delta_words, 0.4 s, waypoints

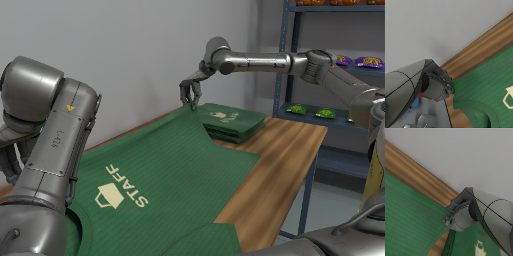R -4 324 1061, 4 100 -3, -85 5 52, 0, tips 18 44 133, 24 61 135, 6 61 134, -11 56 131. L -330 314 528, 4 100 -2, 85 -5 -52, 0, tips 19 -53 131, 27 -63 136, 6 -59 135, -11 -55 131. Base. Camera 475, 0 36 93, 100 0 0

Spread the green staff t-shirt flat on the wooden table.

R left 22 down 27 away 14 tipnear 1 tipright 2 close 1t501512495i498490496m500497499r500500500 L left 23 down 27 away 14 tipnear 1 tipright 2t503473484i494524489m500510495r500500500 B500500500
